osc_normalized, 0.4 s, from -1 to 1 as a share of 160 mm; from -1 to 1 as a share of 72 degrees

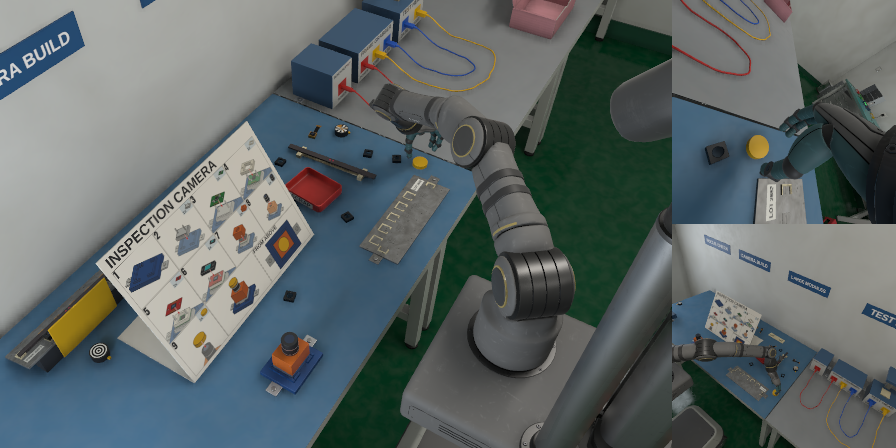R 436 -444 58, 0 0 -100, -51 -86 0, 52, tips 12 7 104, 18 71 105, 4 72 105. Base. Camera 15 658 1092, 34 -57 -75, -86 -51 0

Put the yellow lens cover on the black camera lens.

[0.012, -0.038, -0.197, 0.000, 0.000, 0.000, -0.29, 0.000, 0.000, 0.000, 0.000, 0.000, 0.000, 0.000, 0.000, 0.000, 0.000, 0.000, 0.000]
